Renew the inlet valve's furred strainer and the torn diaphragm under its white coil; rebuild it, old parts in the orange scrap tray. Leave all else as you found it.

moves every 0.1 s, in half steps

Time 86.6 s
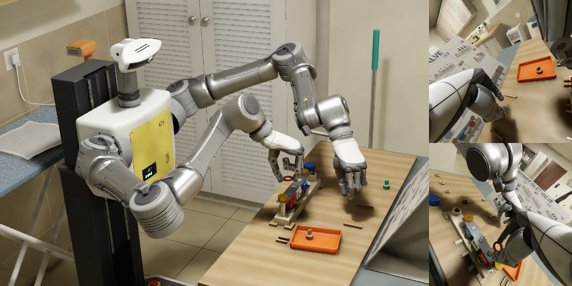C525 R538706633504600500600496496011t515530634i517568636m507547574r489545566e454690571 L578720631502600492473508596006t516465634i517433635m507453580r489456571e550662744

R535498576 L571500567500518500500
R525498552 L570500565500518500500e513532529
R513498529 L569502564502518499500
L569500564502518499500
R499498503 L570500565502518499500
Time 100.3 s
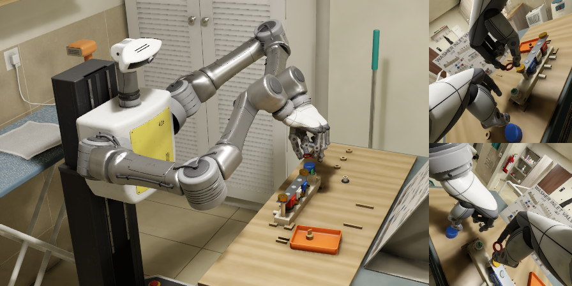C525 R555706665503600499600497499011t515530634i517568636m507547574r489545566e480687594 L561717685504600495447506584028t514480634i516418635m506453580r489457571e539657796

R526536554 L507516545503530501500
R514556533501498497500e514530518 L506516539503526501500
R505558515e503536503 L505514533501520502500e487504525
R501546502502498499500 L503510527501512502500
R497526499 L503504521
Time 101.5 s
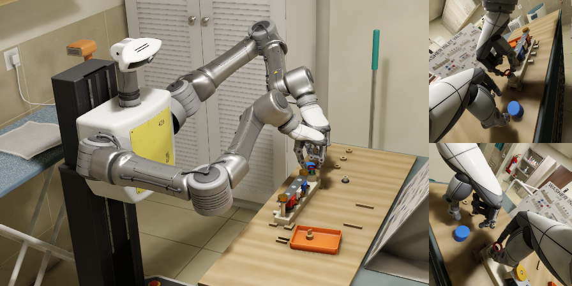C525 R559719672504600500600496501011t515530634i517568636m507547574r489545566e484695599 L563721695502600496463505593028t514480634i516418635m506453580r489457571e534659807

R497504497 L480516500
R497506497 L480530500501500502500
R497508499 L487538499
R497510499 L493536499
R497512499 L496526500
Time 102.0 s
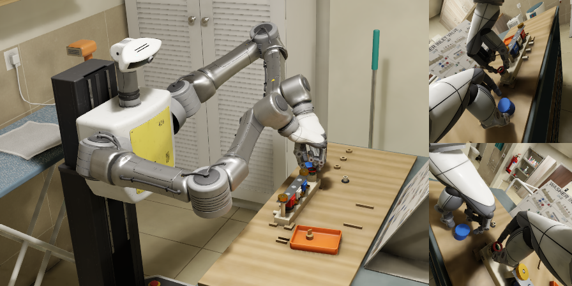C525 R559721671504600500600496501011t515530634i517568636m507547574r489545566e484696598 L560729695501600496463504593028t514480634i516418635m506453580r489457571e535662807

R497510499 L496512500
R497508499
hold
hold
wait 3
L499498498
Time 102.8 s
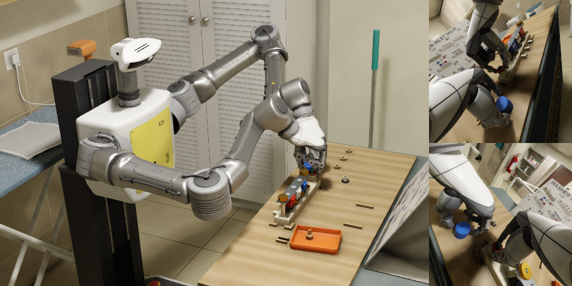C525 R559723671504600500600496501011t515530634i517568636m507547574r489545566e484697598 L560731695501600496463504593028t514480634i516418635m506453580r489457571e535663807

hold
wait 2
Lt501497500i500503500
Lt501495500i500505500
hold
Lt501496500i500505500
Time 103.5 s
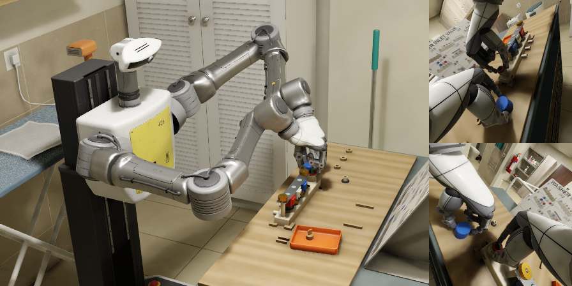C525 R559723671504600500600496501011t515530634i517568636m507547574r489545566e484697598 L560731695501600496463504593022t514476634i516423635m506453580r489457571e536663806

Lt501497500i500505500
Lt501497500i500505500
Lt501496500i500505500
Li500504499r500500499
Lt500492498i501508498m500500497r500500497
Lt500490497i501510497
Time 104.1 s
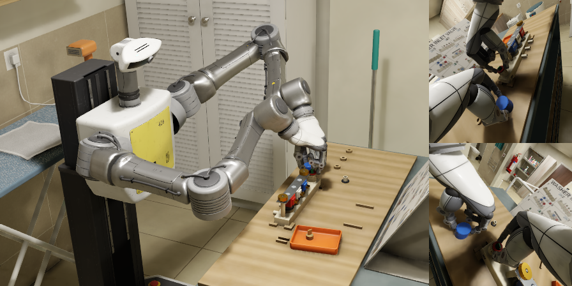C525 R559723671504600500600496501011t515530634i517568636m507547574r489545566e484697598 L560731695501600496463504593017t515473634i517427635m507453578r489457569e536663806

Lt501489497i501511497m500500496r500500497
Lt501489498m500500497r500500497
Lt500489498m500500497r500500497
Lt500489498m500500497r500500497
Lt500489498m500500497r500499497
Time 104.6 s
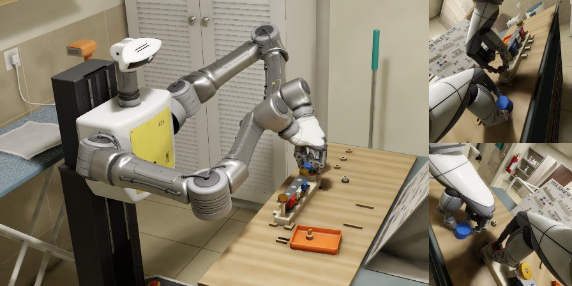C525 R559723671504600500600496501011t515530634i517568636m507547574r489545566e484697598 L560731695501600496463504593017t515473634i516427635m507453573r490457565e536663806

Rt500503500i500498500 Lt500489498m500500497r500499497
Rt500499500i500499500 Lt500488498m500500497r500499497
Ri500501500 Lt500488498m500500497
Lt500489497m500499497r500499498
Rt500499500i500501500 Lt500489497
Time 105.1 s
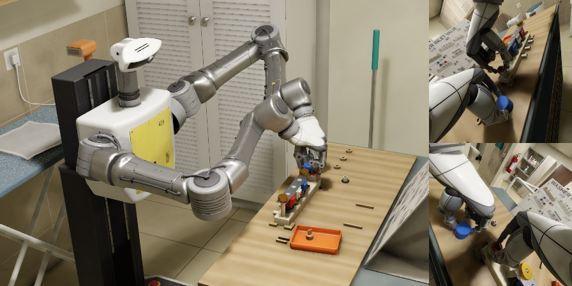C525 R559723671504600500600496501013t515529634i517569636m507547574r489545566e484697598 L560731695501600496463504593017t515473634i516427635m507452568r489455561e536663806

Ri500502500 Lt500489497r499498499
Rt499495500i500506500 Lt500489498
Rt499495500i499507500m500500502r500499503 Lt500489498
Rm500499504r500499504 Lt500489498
Rt500500499r500499504 Lt500488497
